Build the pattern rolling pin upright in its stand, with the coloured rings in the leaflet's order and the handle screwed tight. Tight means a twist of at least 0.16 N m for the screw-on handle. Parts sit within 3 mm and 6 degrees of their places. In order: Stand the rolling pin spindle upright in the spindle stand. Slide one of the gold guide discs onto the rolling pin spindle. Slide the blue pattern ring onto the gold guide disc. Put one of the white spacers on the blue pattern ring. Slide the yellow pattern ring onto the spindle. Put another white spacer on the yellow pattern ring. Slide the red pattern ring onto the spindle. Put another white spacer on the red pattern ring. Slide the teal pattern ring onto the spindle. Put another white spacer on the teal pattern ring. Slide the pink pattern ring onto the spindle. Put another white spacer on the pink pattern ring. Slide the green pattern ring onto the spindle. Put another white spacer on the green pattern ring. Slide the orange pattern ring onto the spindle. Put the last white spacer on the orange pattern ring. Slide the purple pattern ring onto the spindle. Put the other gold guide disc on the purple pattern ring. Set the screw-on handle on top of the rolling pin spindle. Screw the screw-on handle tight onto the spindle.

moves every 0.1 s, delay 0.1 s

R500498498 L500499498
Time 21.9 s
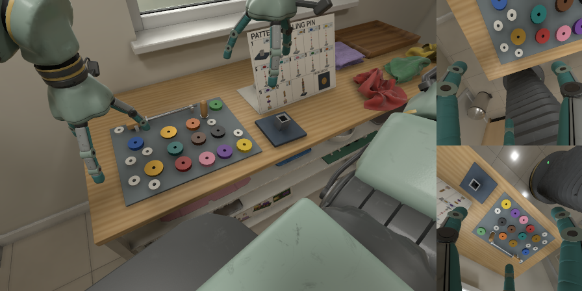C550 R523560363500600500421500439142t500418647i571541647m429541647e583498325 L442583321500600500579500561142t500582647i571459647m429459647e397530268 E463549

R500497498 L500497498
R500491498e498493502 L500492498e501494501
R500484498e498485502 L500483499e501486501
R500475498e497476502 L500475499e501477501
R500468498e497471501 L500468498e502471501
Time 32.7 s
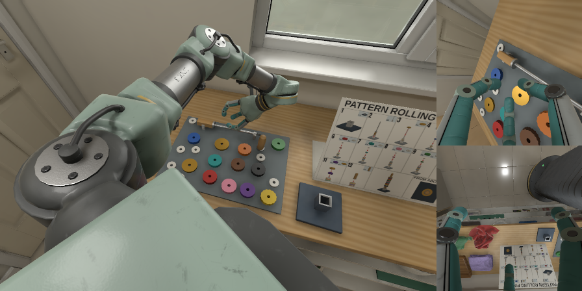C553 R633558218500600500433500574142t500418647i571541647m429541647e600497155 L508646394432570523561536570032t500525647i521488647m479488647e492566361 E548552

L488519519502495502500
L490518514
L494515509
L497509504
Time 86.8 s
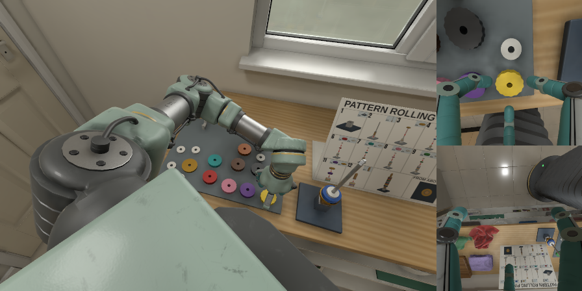C553 R634559218500600500433500574142t500418647i571541647m429541647e601497155 L541665324500600500600500510062t500539641i534481640m466480640e481590356 E548552

L499516500t500498498i498501497m503502497
L499513500t500497499i498501500m503502500
L500509500t500495499i494503499m506504499
L499506500t500497497i497501496m502501496
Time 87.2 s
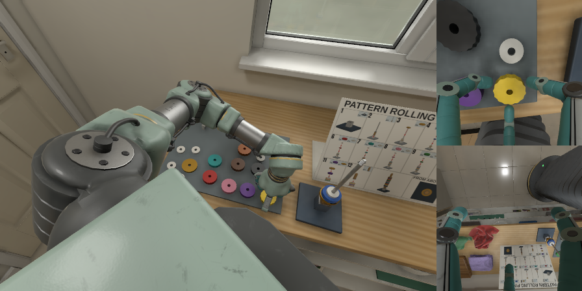C553 R634559218500600500433500574142t500418647i571541647m429541647e601497155 L541670324500600500600500510057t500537639i532482639m469482639e480593355 E548552

L499504499t500498498i499500499m500500499
Lt500499500i497501499m502501499
Lt500496500i493504497m507504497
Lt500495498i492505496m508505496
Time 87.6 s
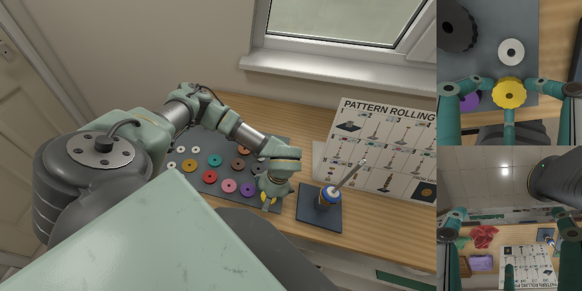C553 R634559218500600500433500574142t500418647i571541647m429541647e601497155 L541671324501600500599499510051t500534638i529483638m471483637e480594354 E548552

L498501500
Lt500495497m506503497
Lt500495498
hold
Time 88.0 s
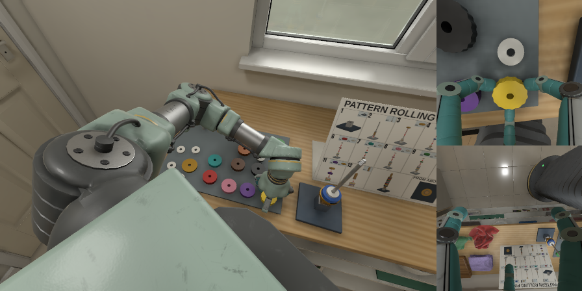C553 R634559218500600500433500574142t500418647i571541647m429541647e601497155 L541672324501600500600499510048t500533636i527484636m472485636e480594354 E548552

hold
L499492500
L499484500
L501470498
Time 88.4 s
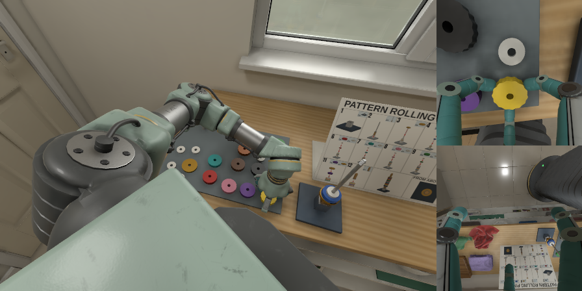C553 R634559218500600500433500574142t500418647i571541647m429541647e601497155 L541670324501600500600499510048t500533637i527484636m472485636e480593355 E548552

L504459495500499500500
L509447490
L514439486500498501500
L518433482500498501500
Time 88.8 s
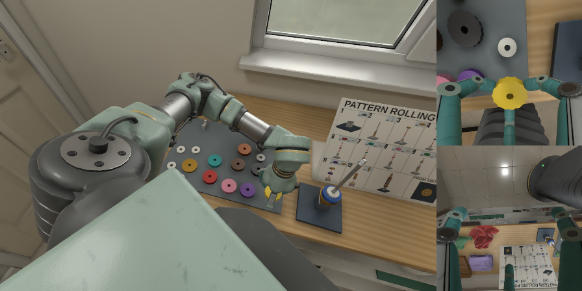C553 R634559218500600500433500574142t500418647i571541647m429541647e601497155 L544655322501600500599499511048t500533637i527484636m472485636e484585357 E548552

L519431480500497501500
L519431480500497501500
L519431480500497500500
L520431480500497500500
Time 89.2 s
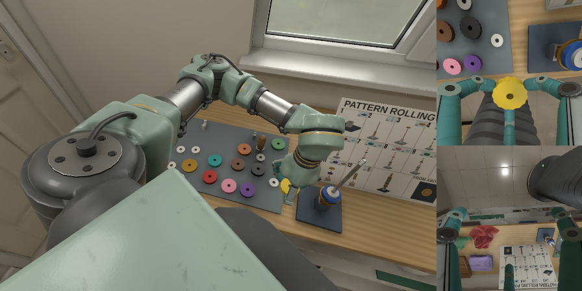C553 R633559218500600500433500574142t500418647i571541647m429541647e600497155 L550633315500600500599500514048t500533637i527484636m472485636e495573358 E548552

L521431481500497500500
L524432483500497501500
L529434486500497501500
L535441490
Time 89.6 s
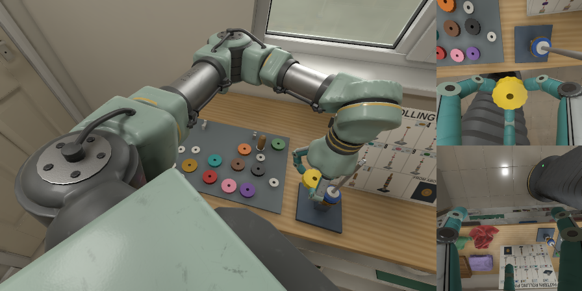C553 R633559218500600500433500574142t500418647i571541647m429541647e600497155 L559611310500600501598500518048t500533637i527484636m472485636e507559356 E548552

L540449495500498500500
L544461502
L545472508e529480480
L538484511e522489484
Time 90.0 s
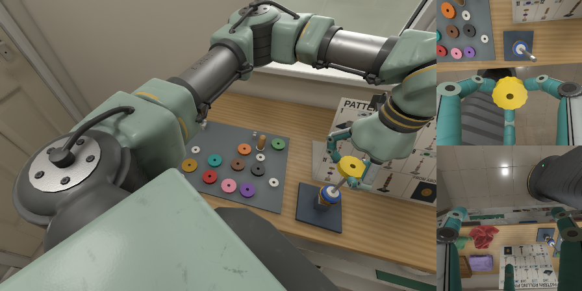C553 R633559218500600500433500574142t500418647i571541647m429541647e600497155 L573596310499600500598501520048t500533637i527484636m472485636e517547350 E548552

L528492510e516495488
L516497507
hold
hold
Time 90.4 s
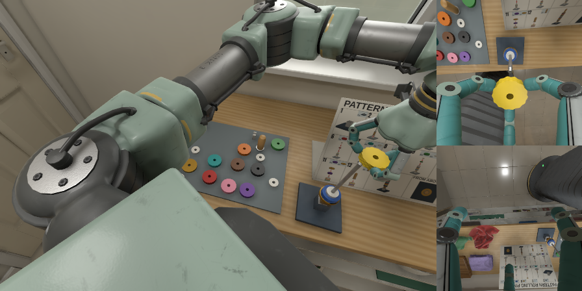C553 R633559218500600500433500574142t500418647i571541647m429541647e600497155 L581595312499600500598501520048t500533637i527484636m472485636e521546347 E548552

hold
hold
L499502504
L500506509
L501511513
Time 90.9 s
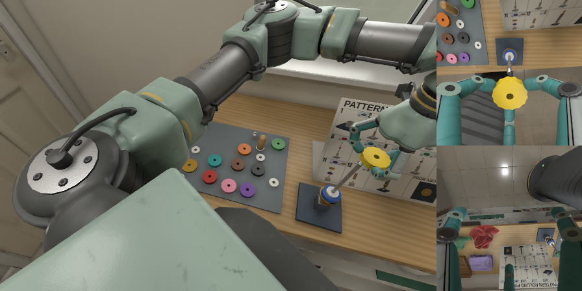C553 R633559218500600500433500574142t500418647i571541647m429541647e600497155 L581595313500600501598500520048t500533637i527484636m472485636e521546347 E548552

L502515514
L501517510
L500518506m506502498
L499518502
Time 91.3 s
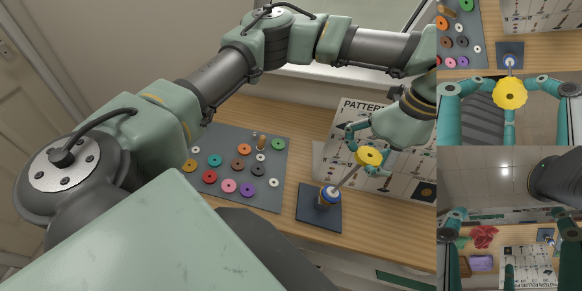C553 R633559218500600500433500574142t500418647i571541647m429541647e600497155 L582600317499600500598501520048t500533637i527484636m472485636e520549348 E548552

L499520500
L498525499
L498531500
L498539500
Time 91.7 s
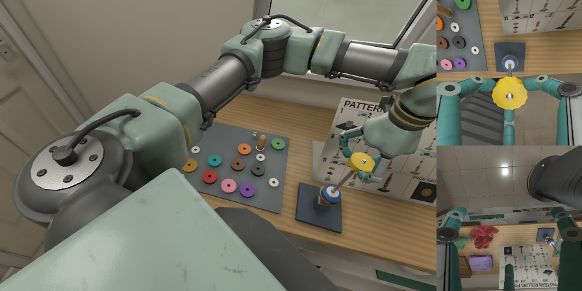C553 R633559218500600500433500574142t500418647i571541647m429541647e600497155 L582608317499600501598500520048t500533637i527484636m473484636e520553348 E548552

L498544500
L498539500
L498529500t500495497i496503498m504502499
L499515500t500499500i498501500m501501500
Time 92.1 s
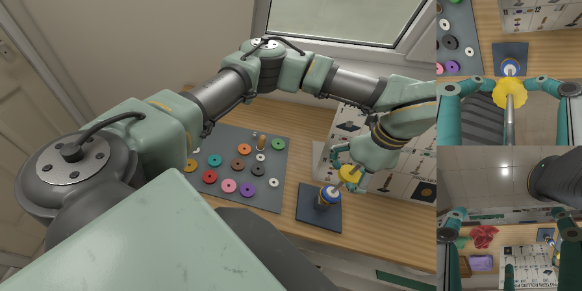C553 R633559218500600500433500574142t500418647i571541647m429541647e600497155 L582623317499600500598501520048t500533637i528484636m473484636e519564348 E548552

Lt500501501i500500501m499500501
L498501499t500503503i502499503m498499503
Lt500503503i502499503
Lm499499502
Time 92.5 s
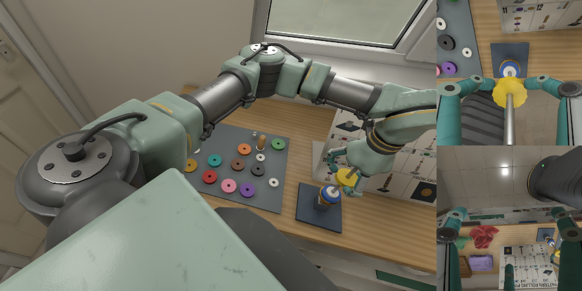C553 R633559218500600500433500574142t500418647i571541647m429541647e600497155 L582624317500600501598500520053t500536639i530483639m470483638e519565348 E548552

Li501500500
Lt500501500i501499500m499499500
Lm498499500
Lt500501499i502499500
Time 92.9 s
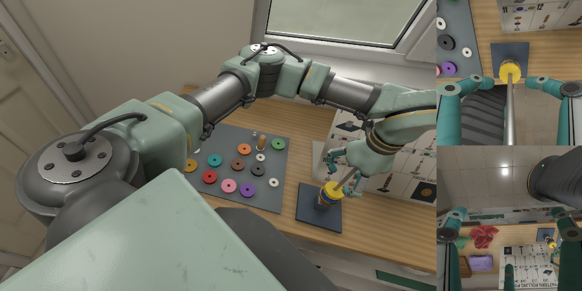C553 R633559218500600500433500574142t500418647i571541647m429541647e600497155 L582624317500600501598500520057t500537640i531482639m469482639e519565348 E548552

hold
Lm499499500
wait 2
L498493501
L496488504
L489483512
L480484521t500498498i497502495m503502495
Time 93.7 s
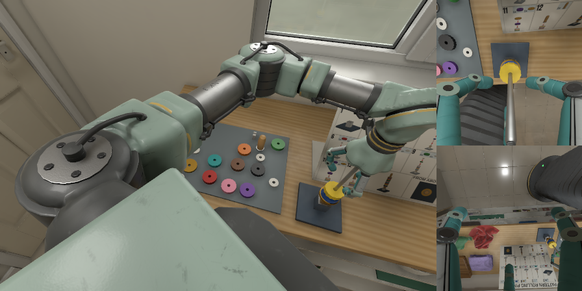C553 R633559218500600500433500574142t500418647i571541647m429541647e600497155 L582623318499600501598500520059t500538639i532482639m468481639e518563349 E548552

L469488532t500495494i496502494m504502494e468496521
L460495538500501500500t500495494i496502494m504502494
L455509537499506500500i496502497m504502497
L454523531499513500500m503502499
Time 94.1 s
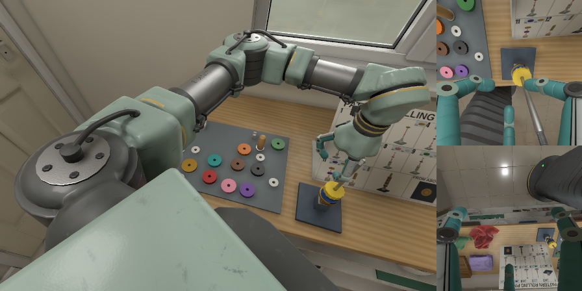C553 R633559218500600500433500574142t500418647i571541647m429541647e600497155 L572619328500600501598500519049t500533633i528484633m472484633e505562356 E548552

L455537522500518500500t500499500
L458545516500521500500t500498500
L462552512500521500500t500501502i498501500m501501500
L467555511500521500500t500498500i495503498m504503498
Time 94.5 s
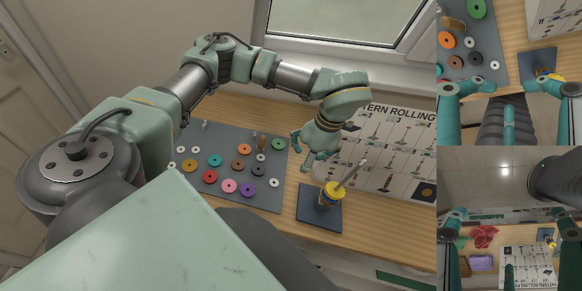C553 R633559218500600500433500574142t500418647i571541647m429541647e601497155 L558631335500600500600500499044t500531633i526485632m474485633e491569360 E548552

L474559509500520500500t500501500i499500500m501501500
L480559507500519500500t500497498i497501499m503502499
L486555504500515500500t500499499i503498501m498498501
L490547502500510500500
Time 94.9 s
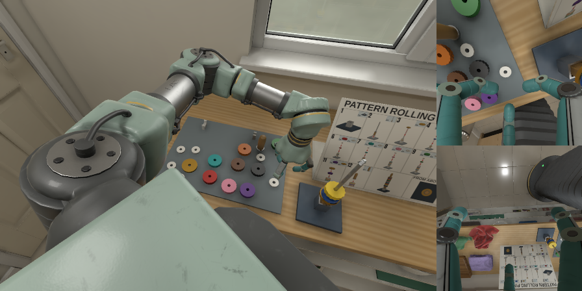C553 R633559218500600500433500574142t500418647i571541647m429541647e601497155 L551648338500600500598500479041t500531633i523486632m477487632e485576360 E548552

L494535501
L497525500
L498514500
hold
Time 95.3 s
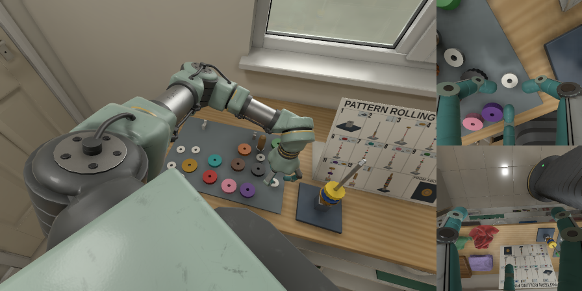C553 R633559218500600500433500574142t500418647i571541647m429541647e601497155 L548663338499600500596501470043t500530632i526485632m475485632e484583358 E548552

hold
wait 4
L500498499
hold
hold
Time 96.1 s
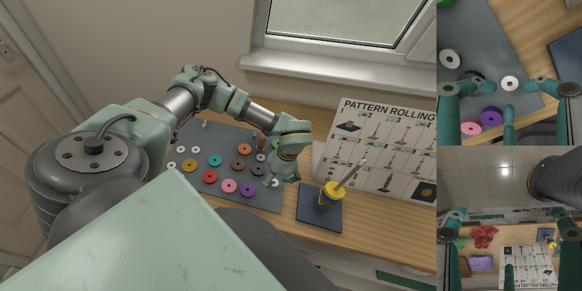C553 R633559218500600500433500574142t500418647i571541647m429541647e601497155 L548664338500600500596500471043t500530632i526485632m475485632e484584358 E548552

hold
hold
L498507500
L498515500500500499500t500499500
L498521499t500496499i497502499m503502499
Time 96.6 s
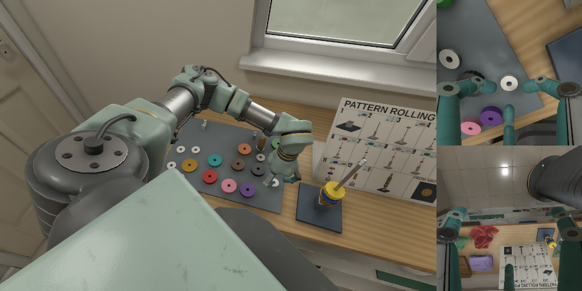C553 R633559218500600500433500574142t500418647i571541647m429541647e601497155 L548665338500600500596500471043t500530632i526485632m475485632e484585358 E548552

L498521499t500496500i497502500m503502500
L499516500t500498499i498501499m502501499
L499512500t500497499i496503498m504503498
L499506500t500501500i499501500m501501500
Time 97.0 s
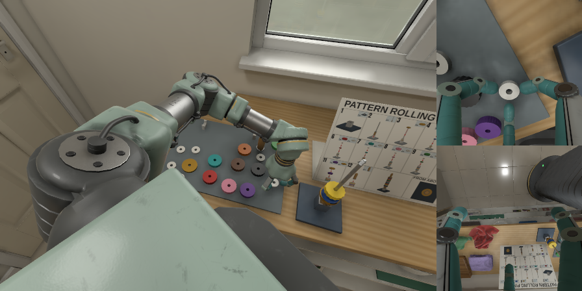C553 R633559218500600500433500574142t500418647i571541647m429541647e601497155 L548671338500600500596500471037t500526632i523486632m477487632e484588356 E548552

Lt500499500i497502499m503502499
Lt500502501i501499501m499499501
Lt500497501i498501501m502501501
Lt500496501i497501502m503502502
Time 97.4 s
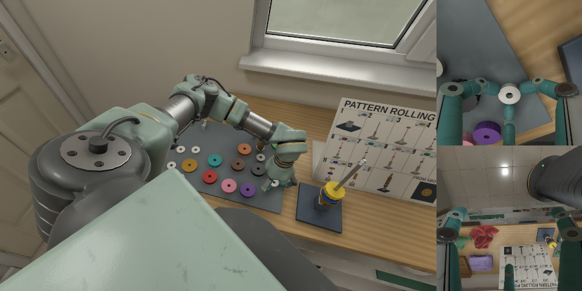C553 R633559218500600500433500574142t500418647i571541647m429541647e601497155 L548673338500600500596500471034t500526632i521488632m479488632e484589356 E548552

Lt500495500i497502501m503502501
Lt500499500i496502500m504502500
Lt500499499i498501498m502501498
L499500500t500497498i495503497m505503497
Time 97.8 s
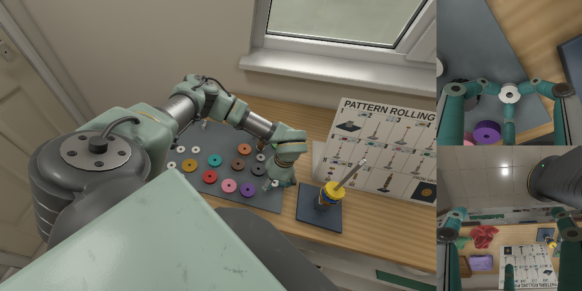C553 R633559218500600500433500574142t500418647i571541647m429541647e601497155 L548673338500600500596500471029t500523633i519489633m481489633e484589356 E548552

Lt500495496i493504495m507504495
Lt500495497
hold
Li494504497m506503497
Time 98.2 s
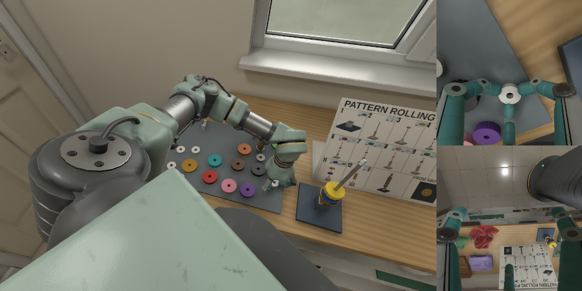C553 R633559218500600500433500574142t500418647i571541647m429541647e601497155 L548673338500600500596500471028t500523632i519489632m482489632e484589356 E548552

hold
Lt500496498
hold
L499496500
L499489500
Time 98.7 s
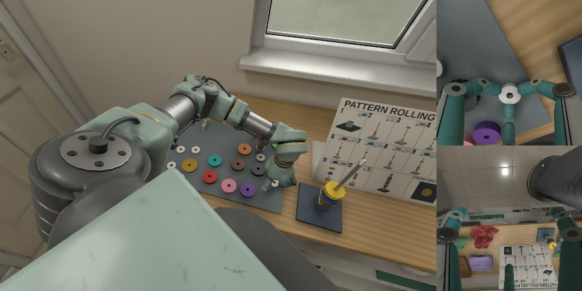C553 R633559218500600500433500574142t500418647i571541647m429541647e601497155 L548673338500600500596500471028t500523632i519489632m482489631e484589356 E548552

L499479499500501500500
L501467498500502500500
L503455496500505500500
L507443494500510500500
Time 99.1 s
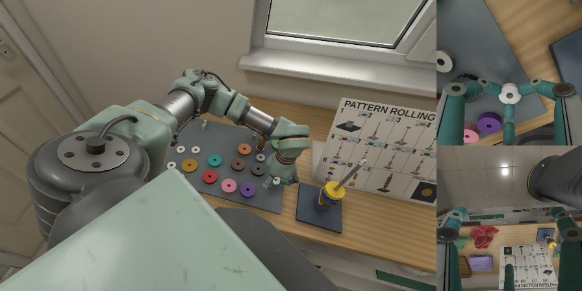C553 R633559218500600500433500574142t500418647i571541647m429541647e601497155 L549666338500600500595500469028t500523632i519489632m482489631e484586357 E548552

L510436492500514500500m505504497
L513432490500517500500
L514431489500517501500
L514430489500517501500
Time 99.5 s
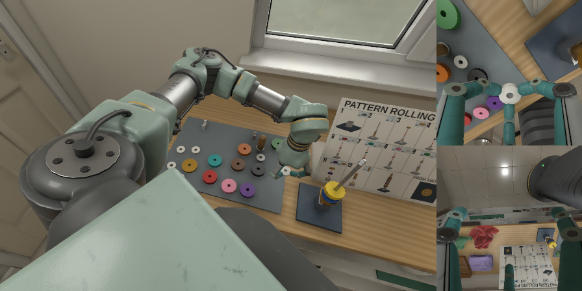C553 R633559218500600500433500574142t500418647i571541647m429541647e601497155 L553643335501600500588500453028t500523632i519489632m482490631e488570361 E548552

L514430488500518501500
L515430488499518500500e520458498
L518431486499519500500
L521433484499520500500
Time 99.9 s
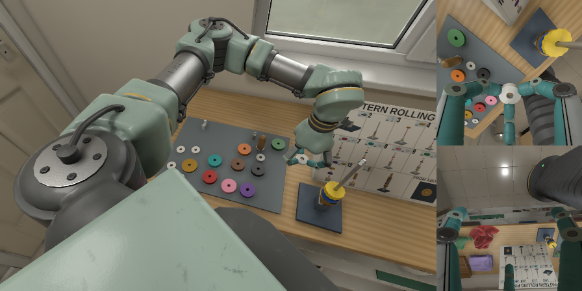C553 R633559218500600500433500574142t500418647i571541647m429541647e600497155 L558620331500600500577500436028t500523632i519489632m482490631e494556361 E548552

L526440480500519500500
L530448477500515500500
L534460474500510501500
L537471473
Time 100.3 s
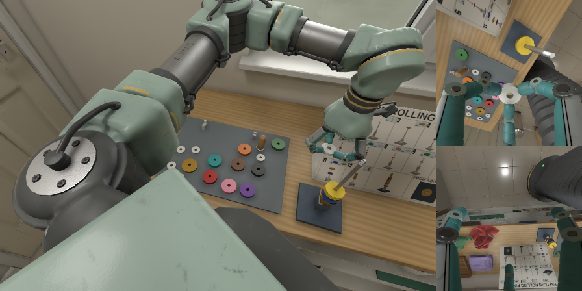C553 R633559218500600500433500574142t500418647i571541647m429541647e601497155 L567604325500600500564500423028t500523632i519489632m482490631e502545358 E548552

L535481475
L527490479
L517495486
hold
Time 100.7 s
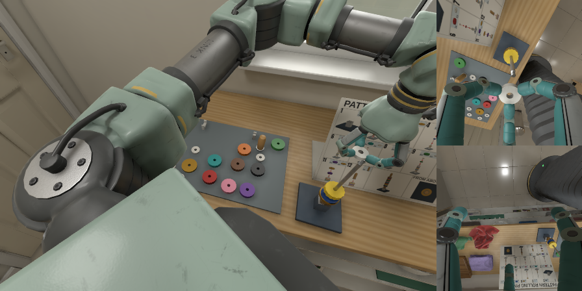C553 R633559218500600500433500574142t500418647i571541647m429541647e600497155 L578598317499600500562501422028t500523632i519489632m482490631e516539350 E548552

hold
L499499500500500499500
hold
hold
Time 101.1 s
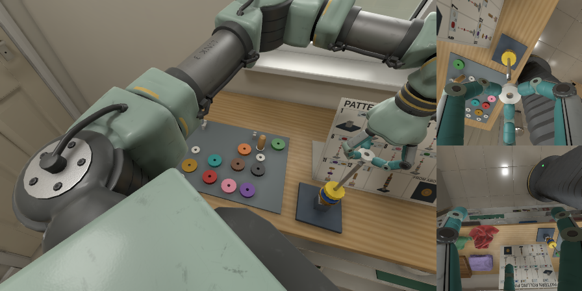C553 R633559218500600500433500574142t500418647i571541647m429541647e600497155 L579598316499600500562500422028t500523632i519489632m482490631e517539349 E548552

hold
hold
hold
L497499500i494505496m505504498
hold
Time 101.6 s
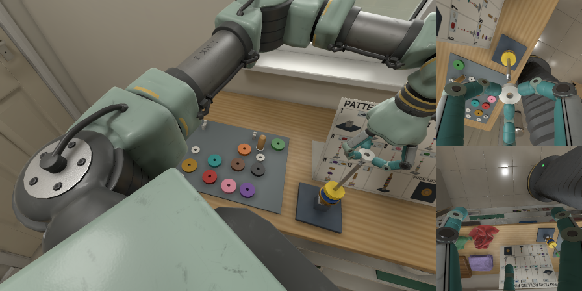C553 R633559218500600500433500574142t500418647i571541647m429541647e600497155 L579598316500600500562500422028t500523632i519489632m482490631e517539349 E548552

hold
hold
L503502502
L507506503
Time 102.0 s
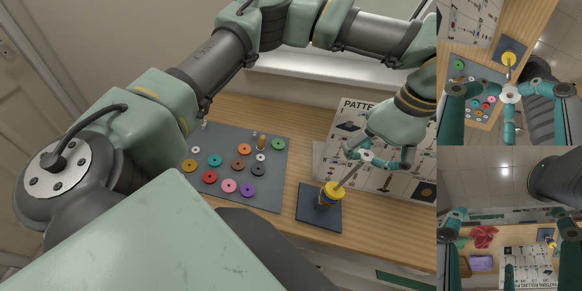C553 R633559218500600500433500574142t500418647i571541647m429541647e600497155 L579598316500600500562500422028t500523632i519490632m482490632e517540349 E548552

L508512503
L506516502
L502519501
L500520501
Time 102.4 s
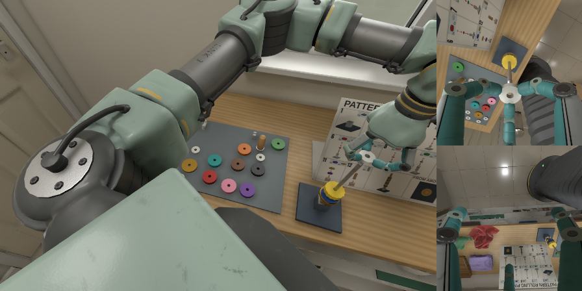C553 R633559218500600500433500574142t500418647i571541647m429541647e600497155 L582601317499600500562500422028t500523632i519490632m482490632e518542348 E548552

L498523500
L498528500
L498537500e503529500
L498543500e502534499
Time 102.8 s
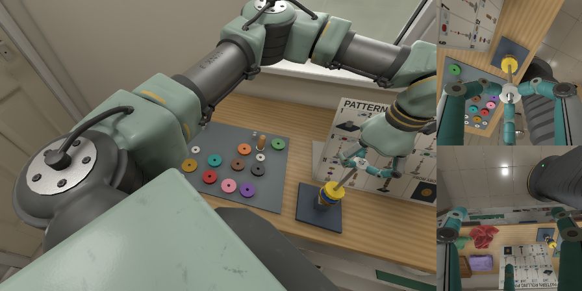C553 R633559218500600500433500574142t500418647i571541647m429541647e600497155 L582611318499600500562500422028t500523632i519490632m482490632e519549349 E548552

L499540500
L499530500t500497499i496503498m504503498
L499517500t500499499i498501499m501501499
Lt500501500i501500500m499500500
